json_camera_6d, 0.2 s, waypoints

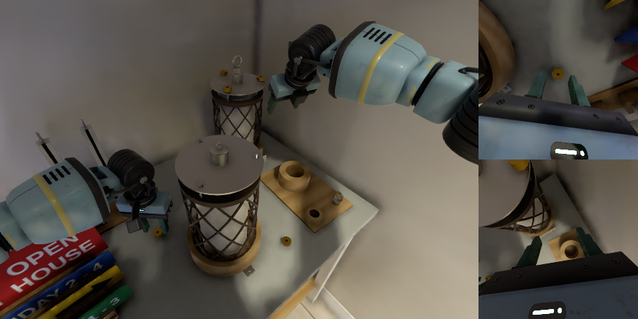R 125 -150 660, -9 34 94, 95 -26 19, 68. L -221 179 615, 1 76 65, -100 -5 6, 42. Base. Head -12 41. Camera 1356, 0 -75 -66
{"right": {"position": [0.125, -0.150, 0.660], "rotation": [-0.303, -0.907, 0.294, 0.948, -0.257, 0.187], "gripper": 0.068}, "left": {"position": [-0.221, 0.179, 0.615], "rotation": [-0.078, 0.649, -0.757, -0.997, -0.046, 0.062], "gripper": 0.042}, "base": [0.000, 0.000, 0.000], "head": [-0.216, 0.717]}

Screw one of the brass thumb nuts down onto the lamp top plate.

{"right": {"position": [0.125, -0.150, 0.659], "rotation": [-0.303, -0.907, 0.293, 0.948, -0.256, 0.187], "gripper": 0.068}, "left": {"position": [-0.221, 0.192, 0.627], "rotation": [-0.078, 0.651, -0.755, -0.997, -0.046, 0.063], "gripper": 0.042}, "base": [0.000, 0.000, 0.000], "head": [-0.216, 0.717]}
